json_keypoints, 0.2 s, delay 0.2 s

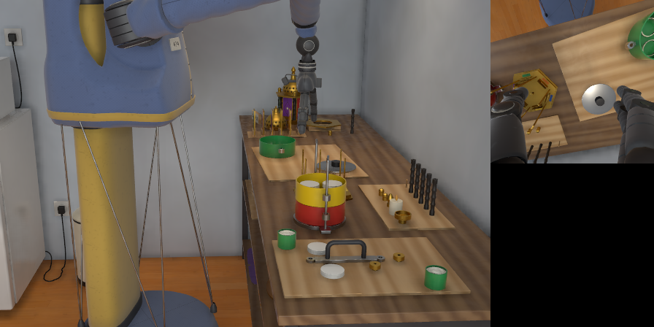R 587 47 203, 1 0 -100, 6 100 1, 152, tips 0 -92 176, 15 91 178, -15 91 178. Base. Camera 753 -2024 677, -17 94 -29, 98 18 0
{"arm": {"points": [586.0, 46.3, 323.0, 581.8, -39.1, 202.6, 592.4, 132.8, 203.5], "thumb": [0.0, -91.6, 176.4], "index": [15.2, 90.5, 177.9], "middle": [-15.2, 90.5, 177.7]}, "base": [0.0, 0.0, 0.000]}

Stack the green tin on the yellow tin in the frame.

{"arm": {"points": [542.2, 138.7, 304.5, 526.2, 56.1, 183.1, 560.4, 224.9, 186.0], "index": [15.2, 90.4, 178.0], "middle": [-15.2, 90.6, 177.6]}, "base": [-0.1, 0.0, 0.000]}
